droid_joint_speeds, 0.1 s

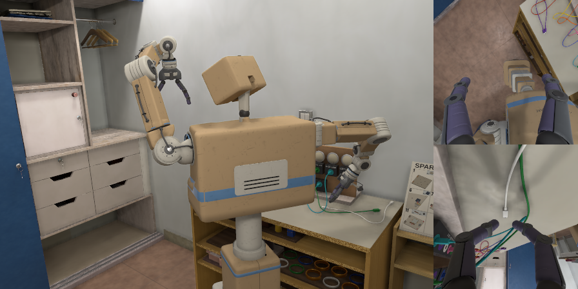R joints 89 98 -126 84 -37 33 -59, 251 -549 59, 33 43 -84, -79 61 1, 23, tips 0 -20 146, 0 19 147. L joints 161 13 -147 66 79 115 14, 333 197 588, 15 -1 -99, 0 -100 1, 126, tips 0 75 146, 0 -74 147. Torso joints 586. Base. Camera -1090 442 741, 93 -28 -23, -30 -95 -5

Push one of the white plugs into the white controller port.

[-0.02, -0.06, -0.09, -0.04, 0.13, 0.04, 0.05, 0.81, 0.000, 0.000, 0.000, 0.000, 0.000, 0.000, -0.01, 0.00, 0.00, -0.01, 0.00, 0.00, 0.00, 0.00, 0.000, 0.000, 0.000, 0.000, 0.000, 0.000, 0.000, 0.000, 0.000, 0.00]
